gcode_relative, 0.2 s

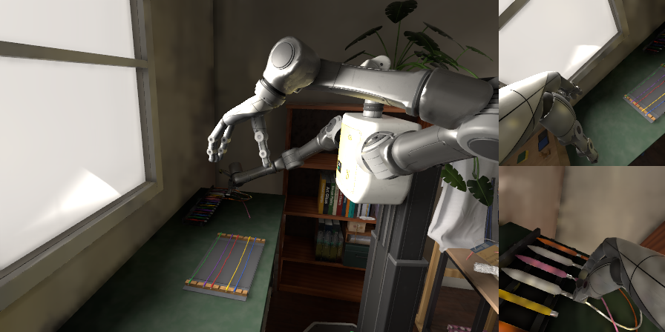R 614 -702 22, 26 -5 -97, -20 -98 0, 0, tips 18 43 122, 19 58 123, 7 48 70, -11 45 63. L 482 380 548, 0 0 -100, -94 34 0, 104, tips 9 10 133, 25 -112 135, 6 -113 135, -11 -113 131. Base. Camera 451 1007 718, 2 -96 -29, -100 -3 2

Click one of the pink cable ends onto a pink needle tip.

T1 M100 (thumb) -0.1 1.6 -0.1
T1 M100 (index) 1.0 -2.0 -1.0
